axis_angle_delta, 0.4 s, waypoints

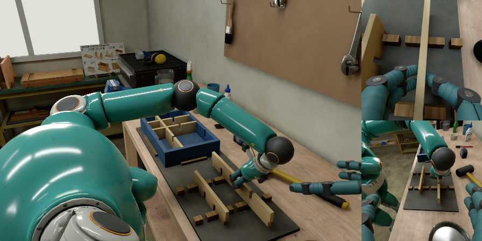R 461 -241 306, -17 87 -46, 99 13 -11, 126, tips 0 -75 146, 12 74 147, -12 74 147. L 492 60 73, -4 57 -82, 100 2 -4, 5, tips 0 11 144, 12 -11 146, -12 -11 146. Base. Camera 45 -535 637, 34 84 -43, 92 -38 -1

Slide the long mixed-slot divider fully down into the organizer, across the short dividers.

right position: 0.0 0.0 0.0
left position: 0.0 0.1 4.0; rotation: 0.18 0.98 -0.02 0.4; gripper: 0.0; thumb: 0.0 -2.6 -1.5; index: 0.0 2.1 -1.1; middle: 0.0 2.1 -1.1
